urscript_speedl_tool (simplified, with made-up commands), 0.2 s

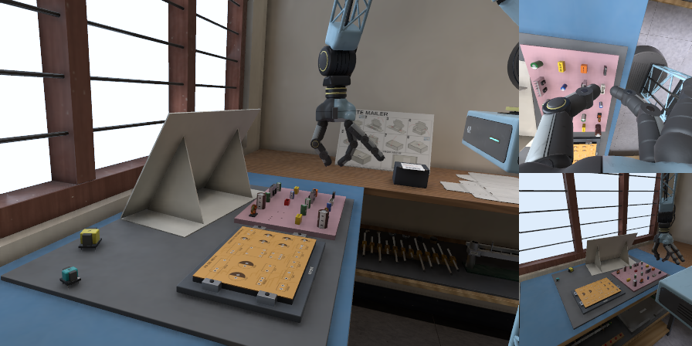R 234 185 1009, 8 100 -3, 97 -9 -24, 16, tips 0 -21 176, 30 125 156, 0 18 178, -30 125 156. Base. Camera 330, 1 23 97, 100 -6 0

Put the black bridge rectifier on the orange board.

speedl(in_tool([0.014, 0.028, 0.184, -0.02, -0.01, 0.25]), a=5)
rq_move(228)
set_thumb([0.000, 0.000, 0.000])
set_index([0.000, 0.000, 0.000])
set_middle([0.000, 0.000, 0.000])
set_ring([0.000, 0.000, 0.000])
set_base([0.000, 0.000, 0.00])
